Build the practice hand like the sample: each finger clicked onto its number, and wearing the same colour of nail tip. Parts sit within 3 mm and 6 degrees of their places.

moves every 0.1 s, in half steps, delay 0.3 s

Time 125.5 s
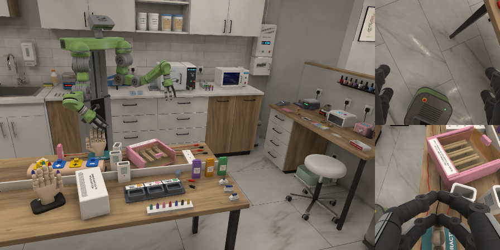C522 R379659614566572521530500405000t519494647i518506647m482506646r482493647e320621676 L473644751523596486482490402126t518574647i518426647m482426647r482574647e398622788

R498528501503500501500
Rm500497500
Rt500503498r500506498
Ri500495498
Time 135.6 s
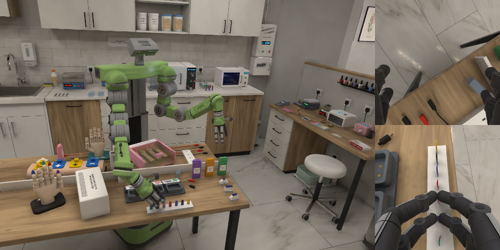C522 R478695491560578519526504403000t519494647i518507647m482508648r482492648e419640554 L565674629521596483469490406126t518574647i518426647m482426647r482574647e497653677

hold
hold
Ri500497499
hold
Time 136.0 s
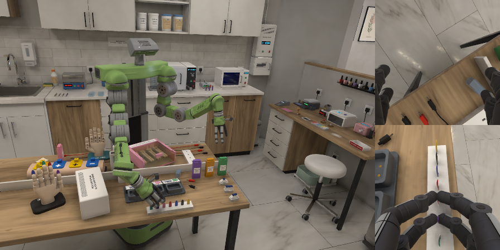C522 R478695491560578519526504403000t519493646i518507646m482508647r482492647e419640554 L565674629521596483469490406126t518574647i518426647m482426647r482574647e497653677

R498496505
hold
hold
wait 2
R499474503e502500499 Le502498499
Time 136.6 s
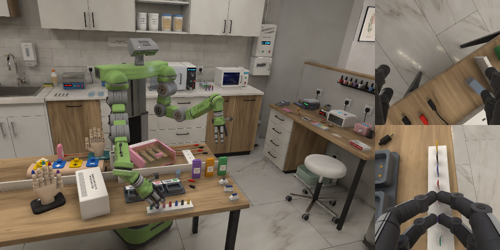C522 R478695492560578519526504403000t519494646i518507646m482508647r482492647e419640554 L565674629521596483469490406126t518574647i518426647m482426647r482574647e497653677

R494446501500502500500
R476420493499514503500
R455410484501528506500
R424416469502546508500
R398434460503562510500
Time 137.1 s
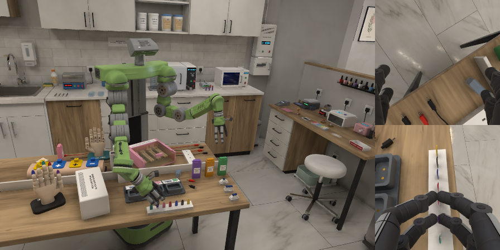C522 R478690491560578519525504403000t519494646i518507646m482508647r482492647e419639554 L565674629521596483469490406126t518574647i518426647m482426647r482574647e497653677

R384448454504570511500
R384448454502572512500
R385448456501574511500
R384450459500574509500
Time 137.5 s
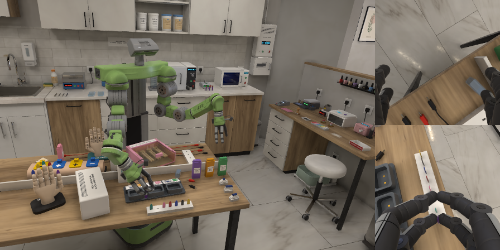C522 R463674485559581501494505400000t519494646i518507646m482508647r482492647e411636559 L565674629520596483469490406126t518574647i518426647m482426647r482574647e497653677

R383450461498574508500
R381448462498574508500
R381450465497576506500
R382450467497576506500
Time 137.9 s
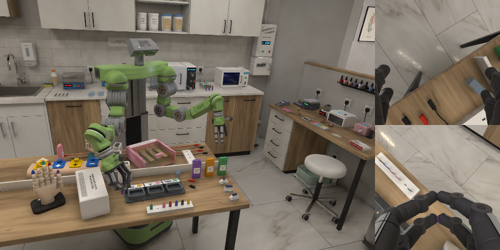C522 R439664474546585474445505417000t519494646i518507646m482508647r482492647e404634564 L565674629521596483469490406126t518574647i518426647m482426647r482574647e497653677

R381452470494576506500
R380450472494576506500
R379450475491576505500
R378448478490576503500
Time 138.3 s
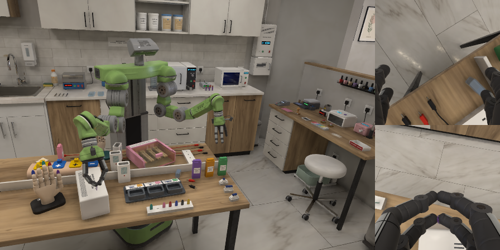C522 R414654466523586454410501456000t519494646i518507646m482508647r482492647e399631566 L565674629521596483469490406126t518574647i518426647m482426647r482574647e497653677

R379450482490576503500
R379450484489576504500
R391454489489570504500
R405460493488560502500
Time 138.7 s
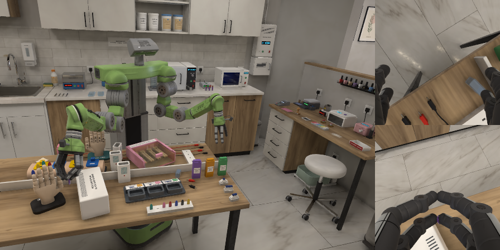C522 R388644460494584446400498509000t519494646i518507646m482508647r482492647e395625564 L565674629521596483469490406126t518574647i518426647m482426647r482574647e497653677

R427468496490546503500
R450478500494532501500
R475488500496516502500
R492494502498506501500
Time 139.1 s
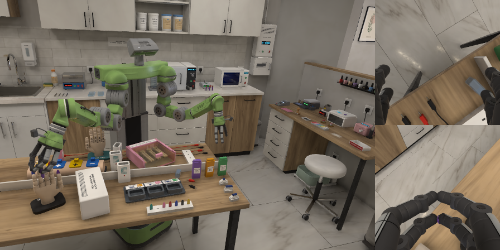C522 R364635457467579449416500555000t519494646i518507646m482508647r482492647e392618559 L565674629521596483469490406126t518574647i518426647m482426647r482574647e497653677

hold
hold
hold
hold
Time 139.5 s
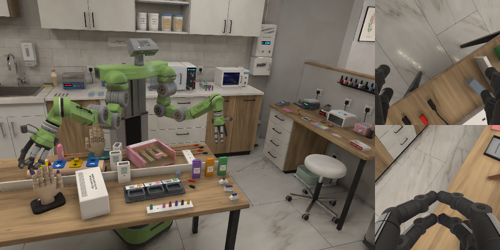C522 R357632457459578453426501567000t519494646i518507646m482508647r482492647e390615557 L565674629521596483469490406126t518574647i518426647m482426647r482574647e497653677

B500502499
B497509495
R500498504 B493519489
B489529483
B486538478
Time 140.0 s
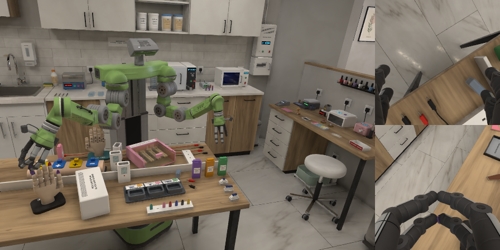C522 R357632457459578453426501567000t519494646i518507646m482508647r482492647e391615557 L565674629521596483469490406126t518574647i518426647m482426647r482574647e497653677

B483547474
B480555470
B479560466
B478564463
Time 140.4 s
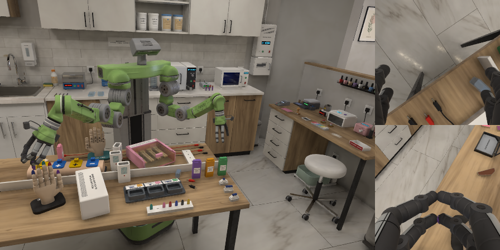C522 R352632470457578455429501570000t519494646i518507646m482508647r482492647e390615569 L568674633520596482465490407126t518574647i518426647m482426647r482574647e502653684

B477567462
B476568462
B477567462
B478564463
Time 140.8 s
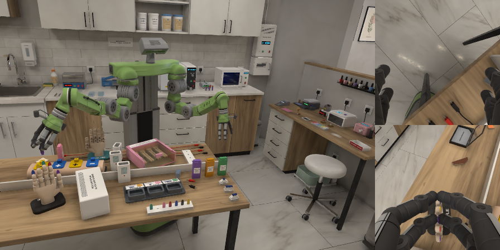C522 R344632500452578459436501577000t519494646i518507646m482508647r482492647e392615595 L574674642518596480456490411126t518574647i518426647m482426647r482574647e514653699

B479561466
B480555469
B483548473
B486540477
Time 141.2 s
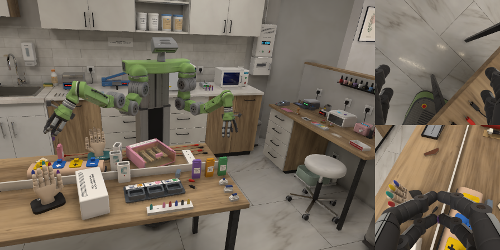C522 R339632536448578464444501583000t519494646i518507646m482508647r482492647e396615624 L583674652516596478447489416126t518574647i518426647m482426647r482574647e529653714

B489531482
B492521487
B495511494
B499508496
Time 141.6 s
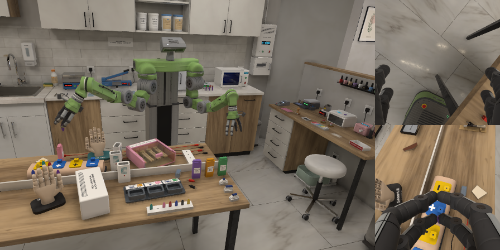C522 R339632562445578468451501587000t519494646i518507646m482508647r482492647e402615645 L591674658514596477440489421126t518574647i518426647m482426647r482574647e542653725

B503515491
B507530482
B510545474
B512555468
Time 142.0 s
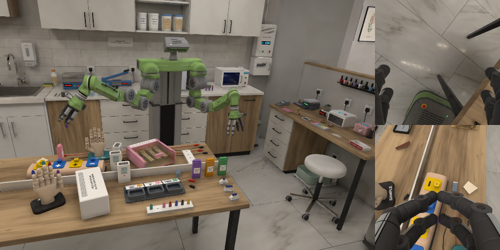C522 R339632570445578470453501588000t519494646i518507646m482508647r482492647e404615652 L593674660513596477438490422126t518574647i518426647m482426647r482574647e546653728

B513560466
B513559466
B512553469
B510541474
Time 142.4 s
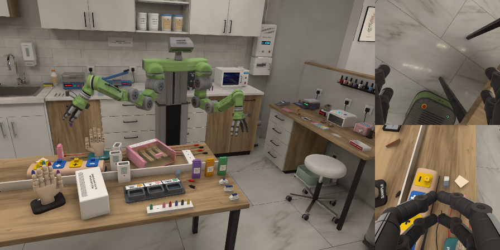C522 R342632582443578474459501591000t519494646i518507646m482508647r482492647e414615660 L602674655512596476433490427126t518574647i518426647m482426647r482574647e560653726

B506528483
B503513492
hold
hold
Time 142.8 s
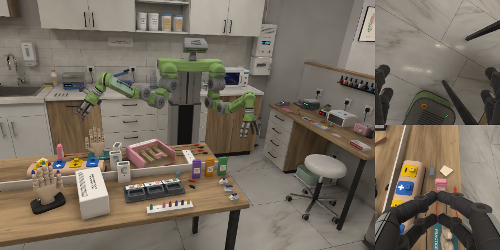C522 R351631599440578479468501595000t519494646i518507646m482508647r482492647e428615670 L617674648509596475427489433126t518574647i518426647m482426647r482574647e579653723

hold
hold
hold
hold
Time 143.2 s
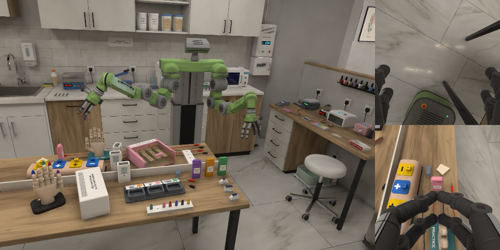C522 R351632602441578480469501595000t519494646i518507646m482508647r482492647e430615671 L617674647509596475426490434126t518574647i518426647m482426647r482574647e582653722

hold
hold
hold
hold
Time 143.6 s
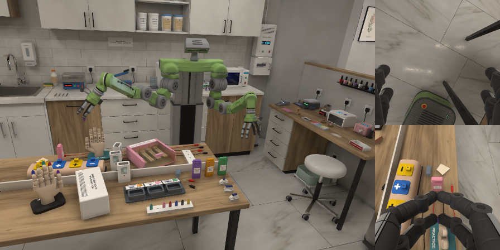C522 R351632601440578480469501595000t519494646i518507646m482508647r482492647e430615671 L618674647509596475426490434126t518574647i518426647m482426647r482574647e582653722

hold
hold
R502516504e499522498 Le501498497
R500540504
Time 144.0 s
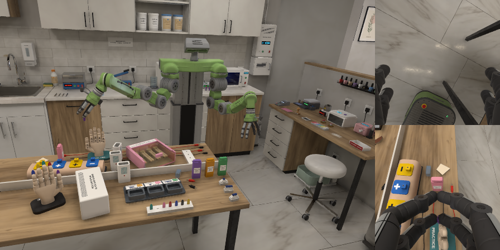C522 R351632602441578480469501595000t519494646i518507646m482508647r482492647e430615671 L617674647509596475426490434126t518574647i518426647m482426647r482574647e582653722

R499568507
R499578507500502500500
R501586506
R501580506
